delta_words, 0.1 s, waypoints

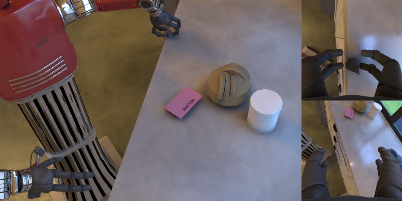R -317 980 505, 59 67 45, 77 -32 -54, 126, tips 18 -74 147, 18 74 147, -18 74 147, -18 -74 147. L -13 1212 1331, 37 93 7, 90 -34 -26, 38, tips 18 27 131, 18 -27 130, -18 -27 131, -18 27 131. Camera 1212, -7 79 61, 100 9 0

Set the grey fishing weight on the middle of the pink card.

R near 1 L right 0 tipaway 0 close 22t500488500i500512500m500513500r500488500
